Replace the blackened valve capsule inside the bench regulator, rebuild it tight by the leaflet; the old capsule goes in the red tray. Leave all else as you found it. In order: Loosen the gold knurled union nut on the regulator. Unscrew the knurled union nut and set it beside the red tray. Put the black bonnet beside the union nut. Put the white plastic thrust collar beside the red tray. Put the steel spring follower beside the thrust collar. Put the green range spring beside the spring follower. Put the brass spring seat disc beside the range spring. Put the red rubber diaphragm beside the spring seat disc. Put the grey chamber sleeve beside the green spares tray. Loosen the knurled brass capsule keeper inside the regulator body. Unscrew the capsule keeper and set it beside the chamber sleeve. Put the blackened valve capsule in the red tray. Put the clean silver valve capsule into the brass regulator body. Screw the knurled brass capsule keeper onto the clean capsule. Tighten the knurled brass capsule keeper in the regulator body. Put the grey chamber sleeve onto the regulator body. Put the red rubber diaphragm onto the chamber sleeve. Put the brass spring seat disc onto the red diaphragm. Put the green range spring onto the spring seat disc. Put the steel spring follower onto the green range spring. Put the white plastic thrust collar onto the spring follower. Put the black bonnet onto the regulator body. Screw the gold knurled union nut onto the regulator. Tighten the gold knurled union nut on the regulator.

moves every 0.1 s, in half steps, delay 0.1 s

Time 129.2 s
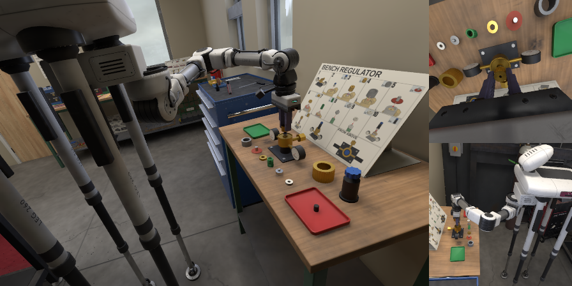C527 R551583418500600500477500597025e485518480

R501524499
R500524500
R499518501
R499510501
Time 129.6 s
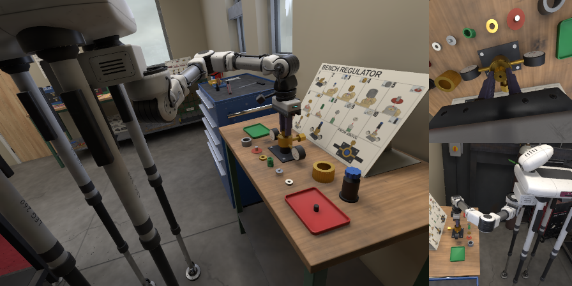C527 R551587418500600500478500597025e486520480

R500504500
hold
hold
R500504500500544500500e499502501
R500504500500588500500
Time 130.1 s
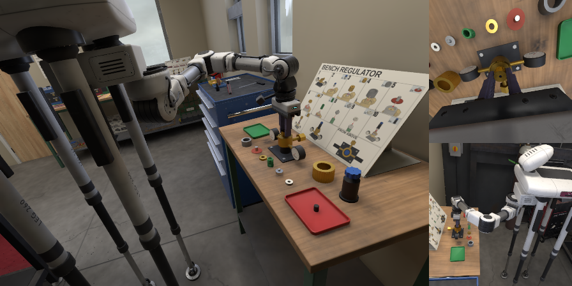C527 R551588418500600500481500598025e486521481

R500504500500604500500e499516504
R500504500500606500500
R500504500500608500500e499518504
R500504500499608501500
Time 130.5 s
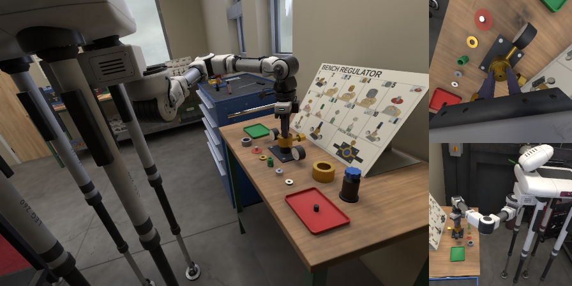C527 R551588417500600500555500583025e486523481

R500504500499606501500e500514503
R501504501499606501500
R501504501499608501500e501516501
R501504501499608501500
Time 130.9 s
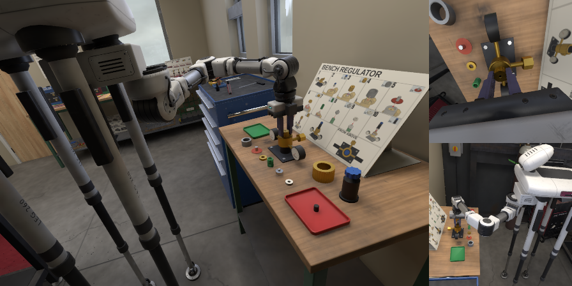C527 R551588417500600500598500518025e486526481

R501504501499606499500e500512500
R501504501499606499500
R501504501499606501500e503512500
R503504500499608501500
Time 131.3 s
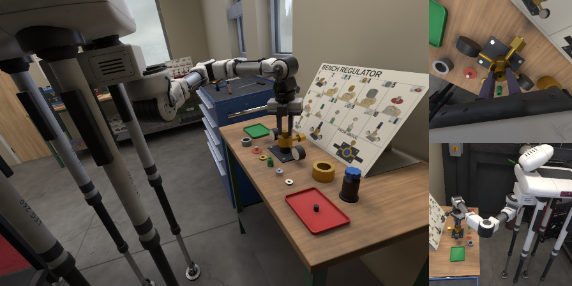C527 R550588417500600500582500443025e486529482

R504504501500608500500e499508501
R504504501500606500500
R504504501500606500500e499508501
R503504500499608499500
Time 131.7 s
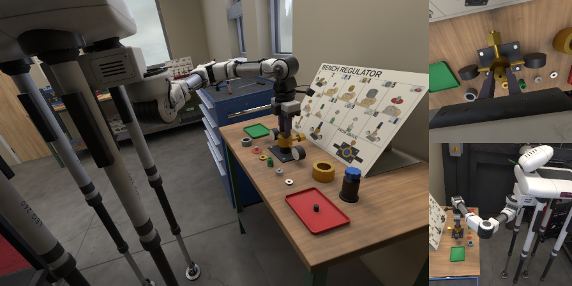C527 R550588418500600500526500403025e486531482

R503504500497608500500e501510501
R504504498499600501500
R504504498500562500500
R504504498499522499500
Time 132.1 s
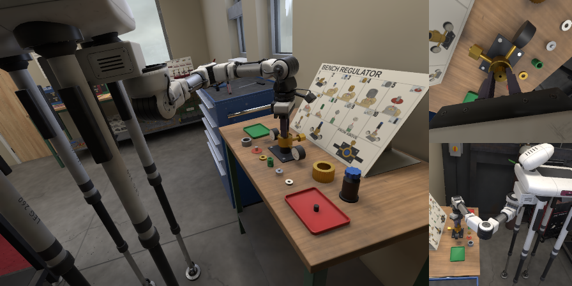C527 R550588418500600501445500416025e487533482

hold
hold
R504504498500500500511
hold
hold
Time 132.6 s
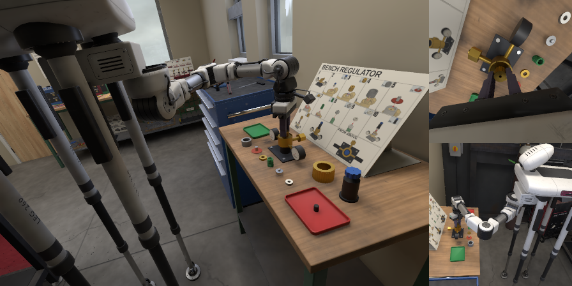C527 R550588418499600501442500418025e487533482

R504504498499500499500
hold
hold
R499500501500494500500
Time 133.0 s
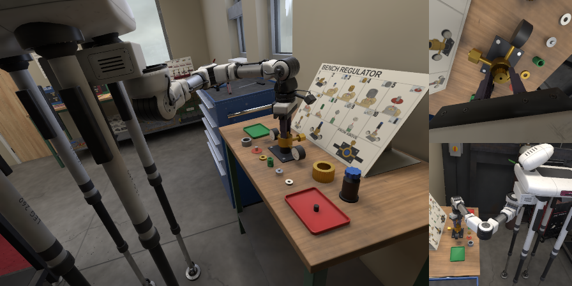C527 R551588417500600500442500418036e487534482

R500500500500454500500
R500500500500412500500e501498499
R500500500500394500500
R500500500500392500500e496490502
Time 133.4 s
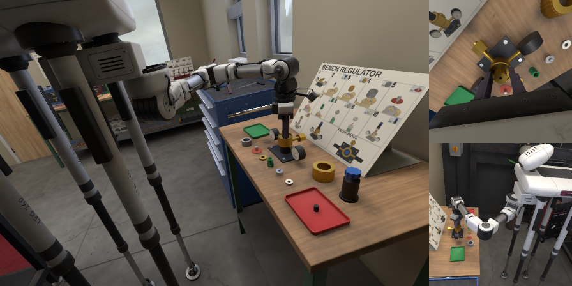C527 R551588418500600500482500402036e487534482

R500500500500392500500
R500498500503390500500
R500498500503390500500e501488501
R500500500500390500500
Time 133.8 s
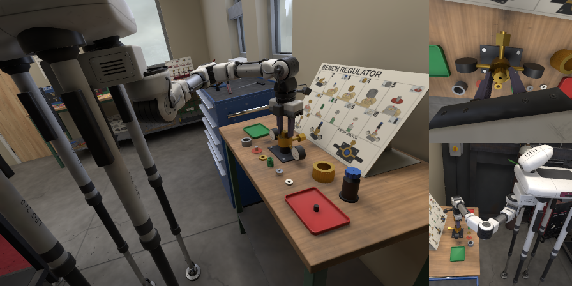C527 R551588418500600500560500420036e486532482

R500500500500390500500e496488502
R500502500500390500500
R500498500501392499500
R500498500501392499500e501488499
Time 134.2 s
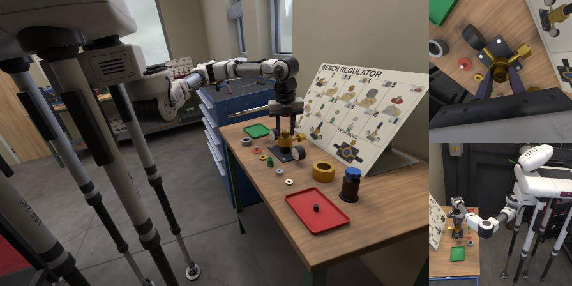C527 R551588418500600500600500490036e486530482

R500500500500390500500
R500500500500390500500e501490499
R500502500500390500500
R500500500500390500500e503488497
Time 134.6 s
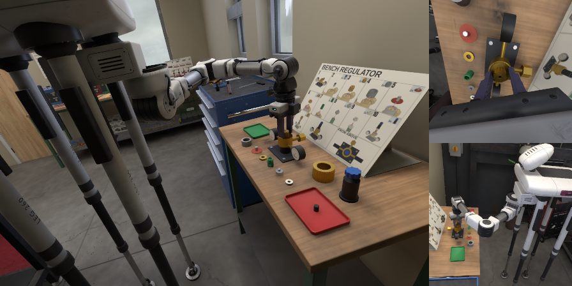C527 R551588418500600500575500567036e486528482

R500500500500392500500
R500498500500392500500e499484499
R500500500500390500500
R500498500500390500500e500484497
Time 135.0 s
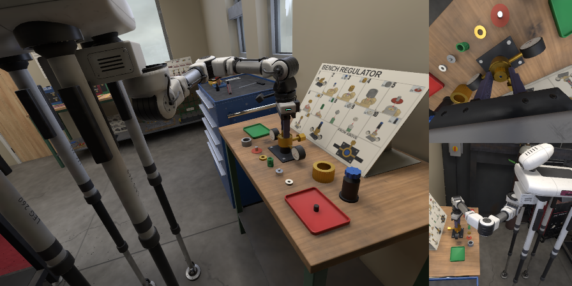C527 R551588418500600500502500600036e486526482

R500498500500390500500
R500500500500390500500e500484497
R500500500500392500500
R500500500500392500500e500484497
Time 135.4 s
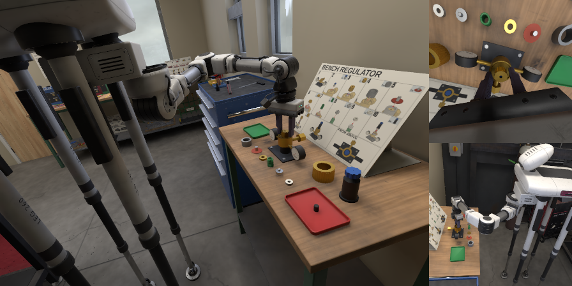C527 R551588418500600500427500569036e486523481

R500500500500390500500
R500498500500390500500e501484496
R500500500500390500500
R500500500500398500500e498478496
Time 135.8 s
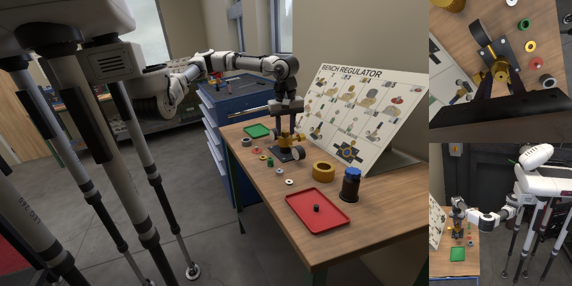C527 R551588418500600500400500493036e486519481

R500500500500436500500
hold
hold
R500500500500500500465
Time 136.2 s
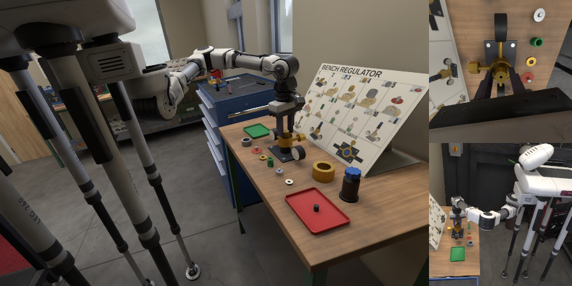C527 R551588418500600500410500456036e486516480

hold
hold
hold
hold
hold
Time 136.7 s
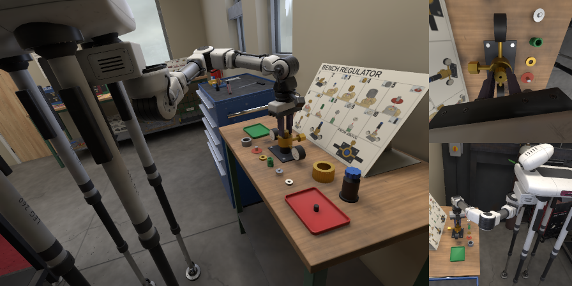C527 R551588417500600500410500456025e486516480

R501500501500508500500
R501500501500544500500
R501500501500582500500
R501500501500600500500e499514504
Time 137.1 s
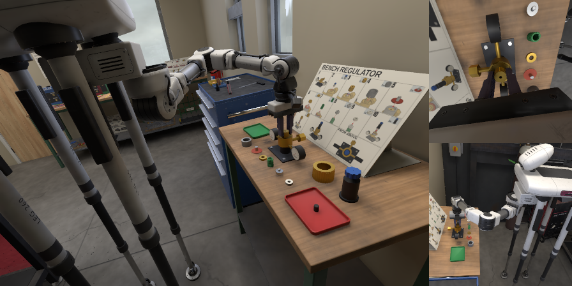C527 R551588417500600500403500477025e486517480

R501500501500606500500
R501500501500606500500
R501500501500606500500e500514503
R503500500500606500500
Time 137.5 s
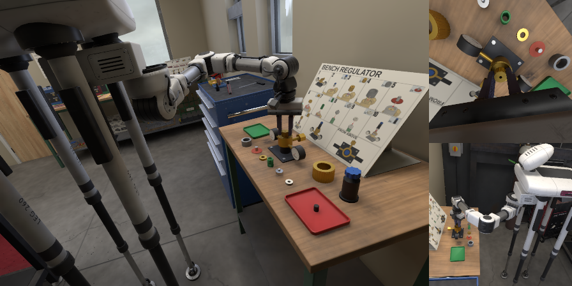C527 R551588417500600500415500552025e486521481

R503500500499606501500e500512503
R503500500499604501500
R503500500500604500500e501514501
R503500500499606499500
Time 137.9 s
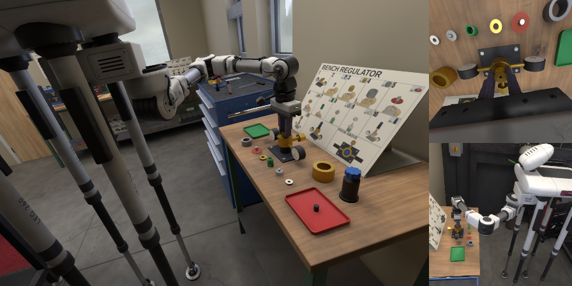C527 R550588418500600500476500597025e486524481

R503500500499606499500e499508501
R503500500499606499500
R503500500499606499500
R504500498499606501500e500512503
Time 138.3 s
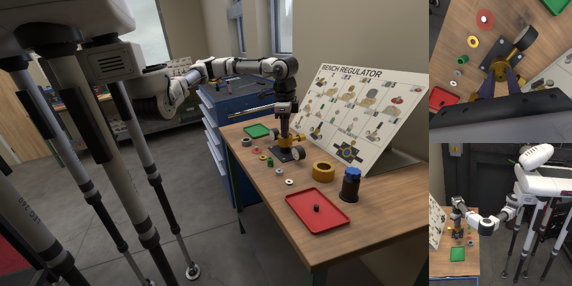C527 R550588418500600500543500590025e486526482

R504500498499606501500
R504500498497606500500e499506501
R504500498497606500500
R501500499499604499500
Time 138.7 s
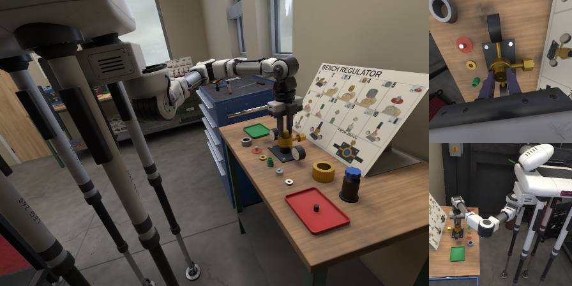C527 R551588418500600500597500523025e486529482

R501500499500604500500e503510500
R501500499499606501500
R501500499499606501500e504506498
R501500499499604501500
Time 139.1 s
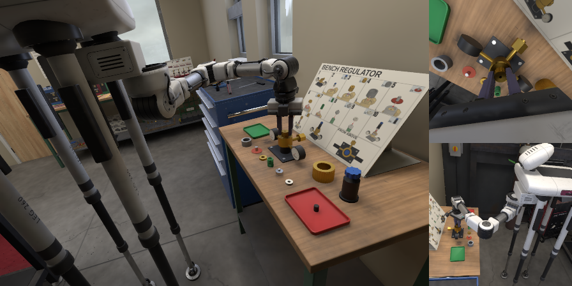C527 R551588418500600500590500456025e486531482

R501500499499598501500e499502501
R501500499500562500500
R501500499500522500500
hold
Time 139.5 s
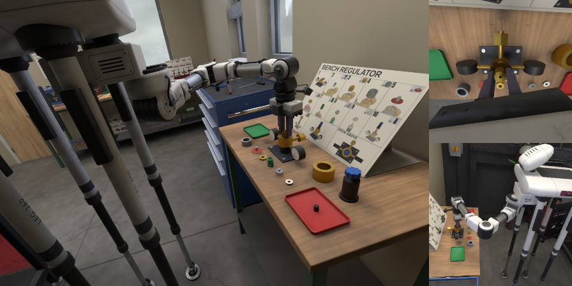C527 R551588418500600500544500410025e486532482

hold
R501500499500500500511
hold
hold
hold
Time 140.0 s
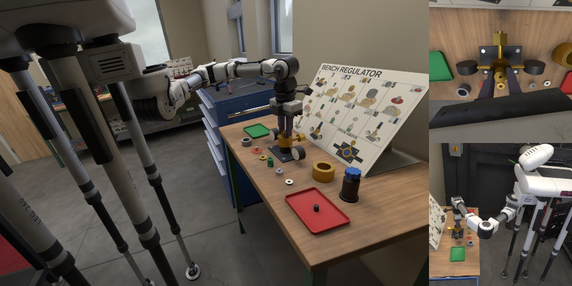C527 R551588418500600500543500410033e487532482

R500500500500492500500
R499500501500456500500
R499500501500418500500e496494502
R500500500500400500500
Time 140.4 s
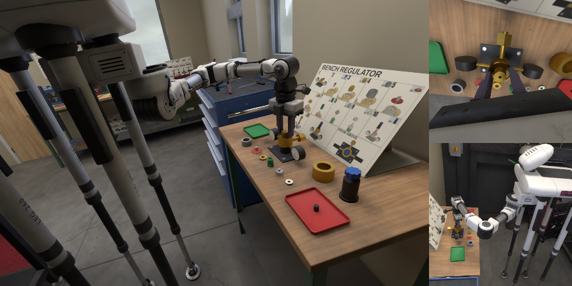C527 R551588418500600500562500422036e487532482

R500500500500396500500
R500500500500394500500e501492499
R500500500501396499500
R500500500501396499500e503490497
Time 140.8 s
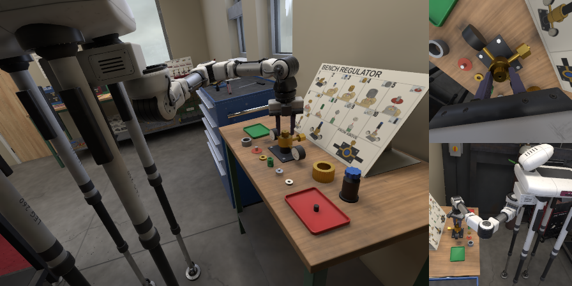C527 R551588418500600500599500489036e486531482

R500502500500396500500e503490497
R500500500500396500500
R500500500500396500500e503490497
R500500500500396500500
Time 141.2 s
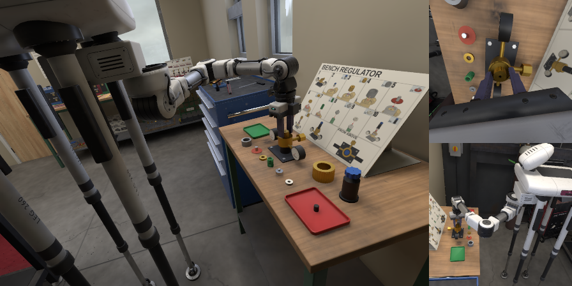C527 R551588417501600500578500562036e486529482

R500498500500396500500e499484499
R500498500500396500500
R500500500500396500500
R500500500500396500500e503488497
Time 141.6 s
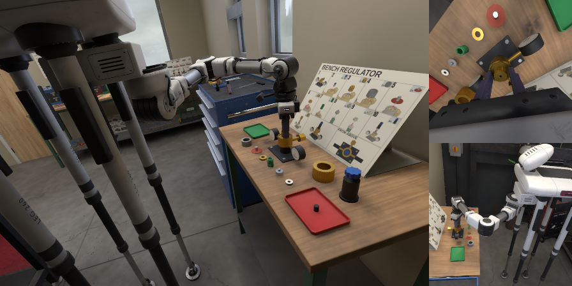C527 R551588418500600500511500599036e486526482

R500500500500396500500
R500498500500396500500e500484497
R500500500500396500500
R500500500500396500500e500484497
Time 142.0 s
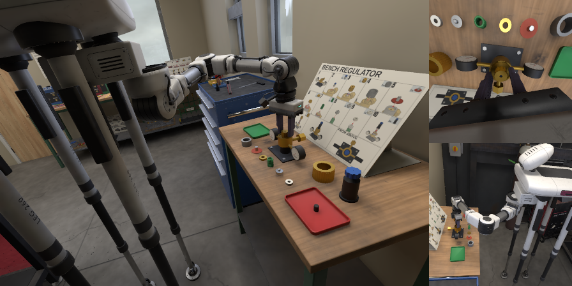C527 R551588418500600500437500578036e486523481

R500500500500396500500
R500500500500396500500e500484497
R500500500500396500500
R500500500500396500500e497480497
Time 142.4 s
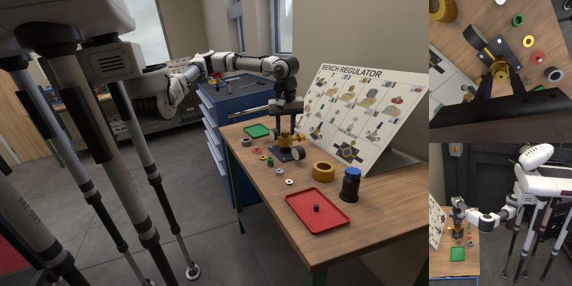C527 R551588418500600500401500511036e486520481

R500500500500402500500
R500498500500438500500
hold
R500500500500498500500
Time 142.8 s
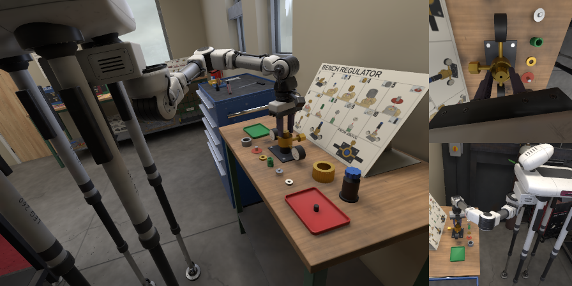C527 R551588418500600500410500456036e486517480

R500500500500500500465
hold
hold
hold
hold
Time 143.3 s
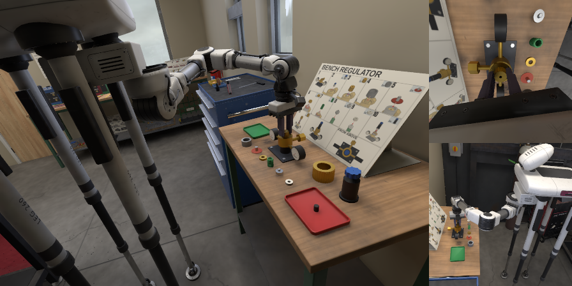C527 R551587417500600500411499455025e486517480

hold
R501500501501508499500
R501500501501544499500
R501502501500582500500e500512503
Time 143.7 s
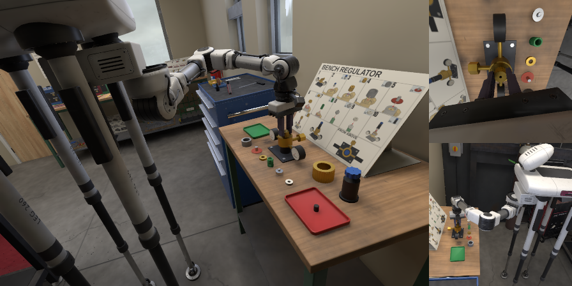C527 R551587417500600500408500461025e486517480

R501502501500600500500
R501502501500604500500e499514504
R501502501500606500500
R503502503500606500500e500514503
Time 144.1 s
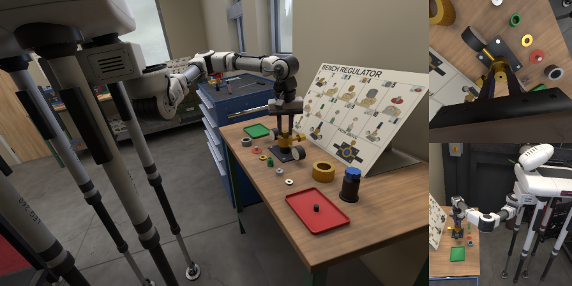C527 R551588417500600500406500534025e486520481

R503502503500604500500
R504502501499604501500
R504502501499604501500e500514503
R504502501499604499500
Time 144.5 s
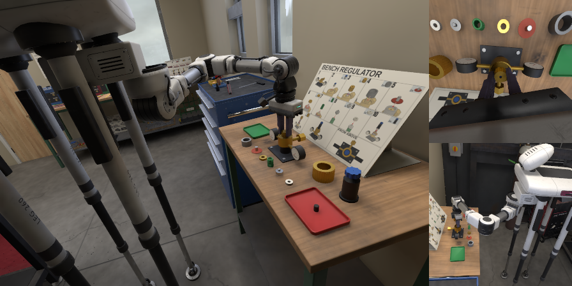C527 R550588418499600500457499591025e486524481

R504502501499604499500e497508503
R504502501499606499500
R504502498499606499500
R504502498499604499500e499510501
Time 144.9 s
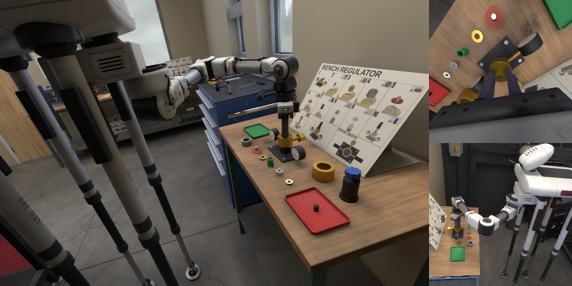C527 R550588418500600500525500597025e486526482

R504502498497604500500
R504502498497604500500e503514500
R504502498499606499500
R504502498499606499500e499506501
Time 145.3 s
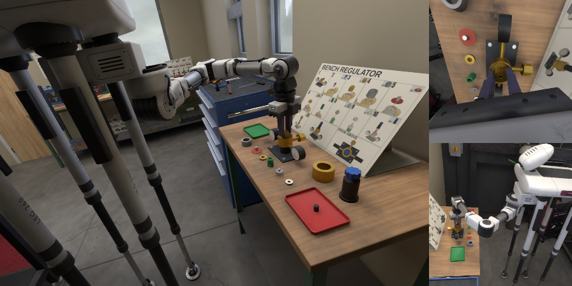C527 R551588418500600500590500543025e486529482

R503502497497604500500
R503502497497604500500
R503502497499606501500e503508500
R501502499500606500500
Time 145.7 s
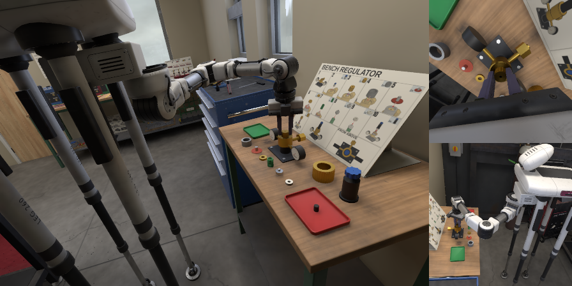C527 R551588418500600500594500466025e486531482

R501502499500604500500e499504501
R501502499499598501500
R501502499499562501500
hold
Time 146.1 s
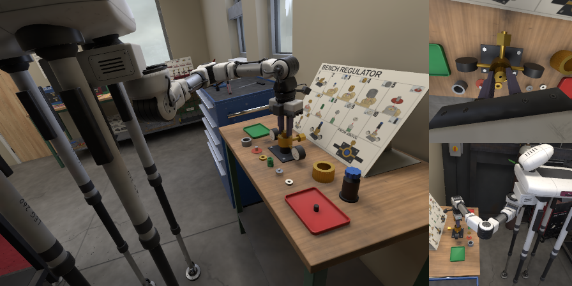C527 R551588418500600500548500412025e486532482

hold
hold
R501502499500500500511
hold
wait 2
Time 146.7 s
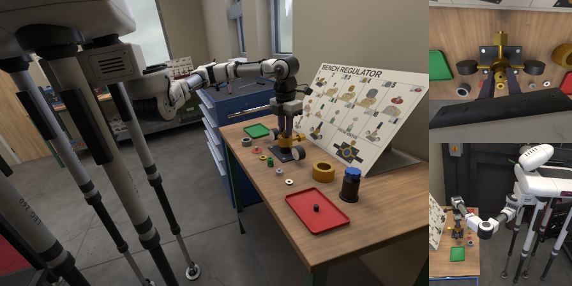C527 R551588418500600500544500410030e487532482

hold
hold
R499500501500476500500
R500500500500436500500e500492500
R500500500500406500500
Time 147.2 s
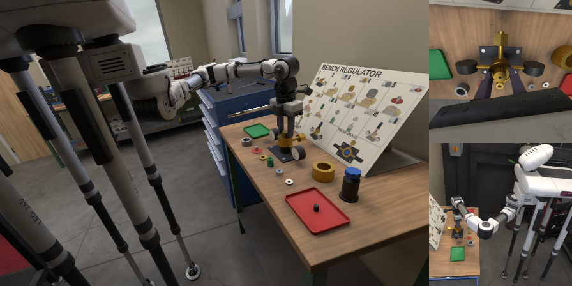C527 R551588418500600500551500414036e487533482

R500500500501396499500e496488502
R499500499501396499500
R500498500500396500500
R500498500500396500500e500490500
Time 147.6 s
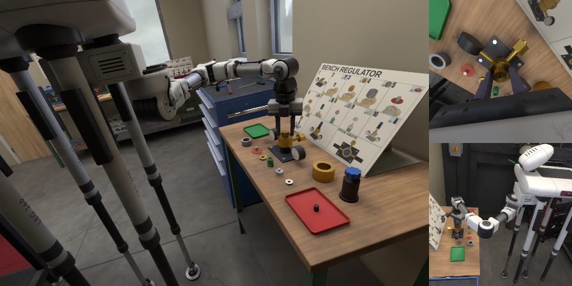C527 R551588418500600500592500461036e486531482

R500500500500396500500
R500500500500396500500e501490499
R500502500500396500500
R500500500500396500500e499484499
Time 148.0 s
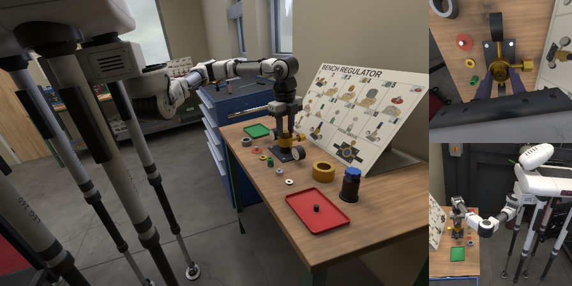C527 R551588417500600500588500547036e486529482

R500500500500396500500
R500498500501396501500
R500498500500396500500e503490497
R500500500500398500500
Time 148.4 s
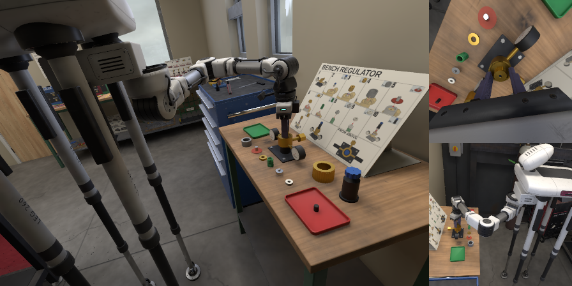C527 R551588418500600500529500596036e486527482

R499500501500398500500e500486497
R500500500500396500500
R500500500500396500500e500484497
R500500500500396500500
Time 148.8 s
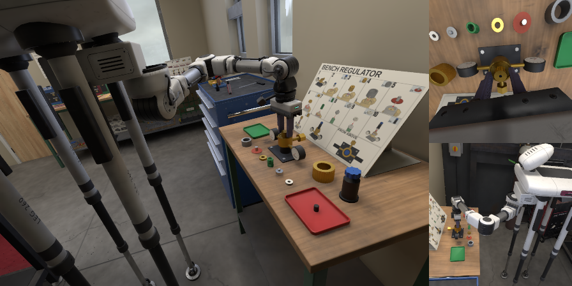C527 R551588418500600500463500593036e486524481

R500500500500396500500
R500500500500396500500e500486497
R500500500501396501500
R500498500500396500500e503482494
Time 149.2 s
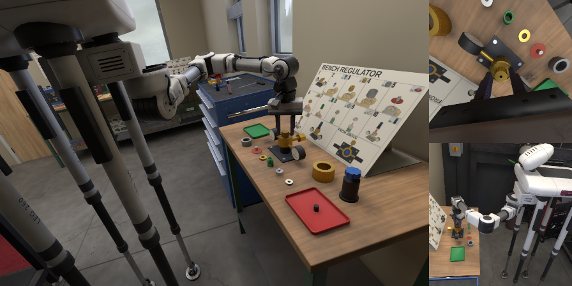C527 R551588418500600500405500530036e486521481

R500498500501396499500
R500500500501420499500
R500502500500462500500
hold
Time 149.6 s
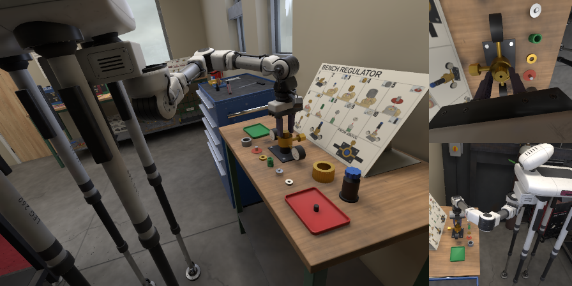C527 R551588417500600500408500460036e486518480

hold
R500498500500500500465
hold
R500500500
